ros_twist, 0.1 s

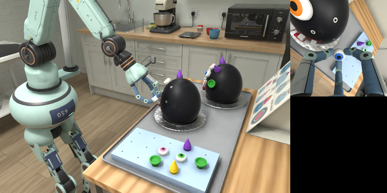R 556 98 149, 63 13 -77, 37 -91 16, 28, tips 0 -21 146, 20 11 146, -19 11 146. Base. Camera 968 -554 561, -51 72 -47, 83 56 -4

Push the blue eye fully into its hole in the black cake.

twist: {linear: {x: -0.120, y: 0.079, z: 0.043}, angular: {x: 0.23, y: -0.55, z: 0.34}}
gripper: {position: 0.013}
thumb: {thumb_x: 0.000, thumb_y: 0.000, thumb_z: 0.000}
index: {index_x: 0.000, index_y: 0.000, index_z: 0.000}
middle: {middle_x: 0.000, middle_y: 0.000, middle_z: 0.000}
cmd_vel: {linear: {x: 0.000, y: 0.000}, angular: {z: 0.00}}
